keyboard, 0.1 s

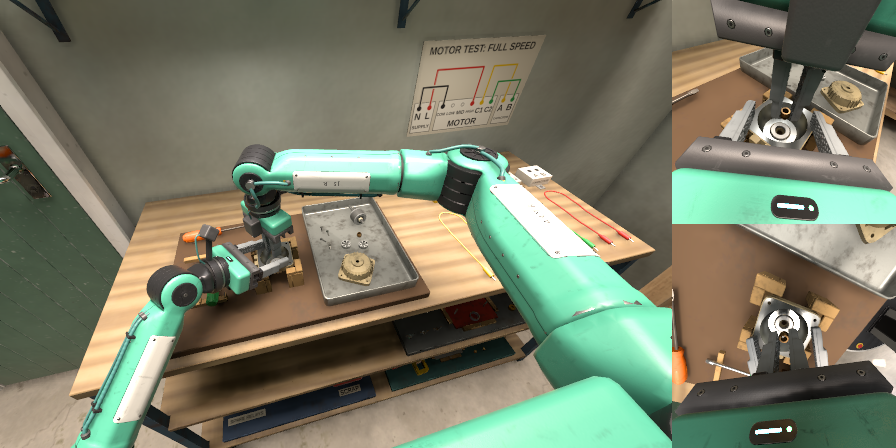R -143 471 427, -1 100 0, 73 1 -68, 13. L -148 482 423, 64 34 69, 73 1 -68, 73. Base. Camera 582, 0 68 74, 100 0 0

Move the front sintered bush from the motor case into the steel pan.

R> r5 x12 L> r3 x1
